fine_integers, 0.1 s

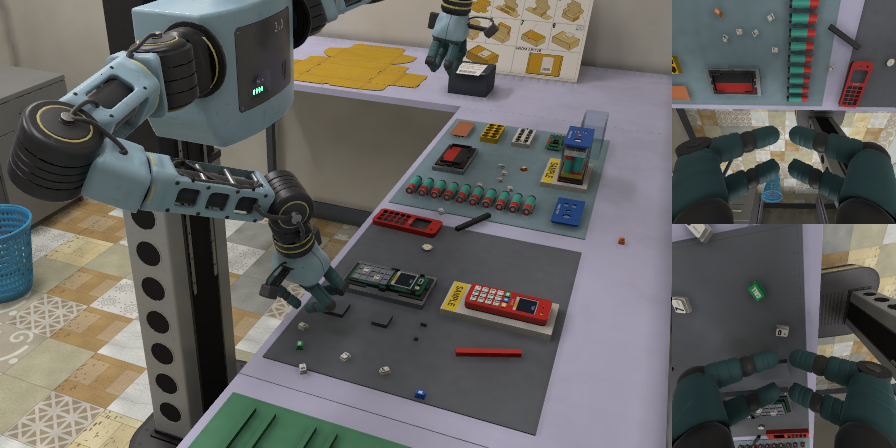R 309 -241 834, 3 29 -96, -99 14 1, 8, tips 19 -12 109, 19 12 110, -19 12 109, -19 -12 109. L 349 337 1050, -12 0 -99, 0 -100 0, 7, tips 19 12 109, 19 -12 109, -19 -12 109, -19 12 109. Base. Camera 713 -1099 1492, -34 81 -48, 92 39 0
30927,-24105,83435,-19057,21978,2921,817,1860,-1222,10896,1857,1215,10961,-1857,1184,10862,-1857,-1163,10936,34939,33740,104990,31360,-8,-1853,735,1857,1191,10894,1857,-1164,10871,-1857,-1169,10872,-1857,1178,10896,0,0,0

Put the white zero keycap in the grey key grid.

31215,-24710,81363,-18345,24183,1209,825,1859,-1226,10890,1857,1206,10969,-1857,1188,10853,-1857,-1157,10944,34974,33728,104980,31348,-8,-1856,729,1857,1239,10891,1857,-1169,10884,-1857,-1169,10885,-1857,1203,10913,-1,-2,0
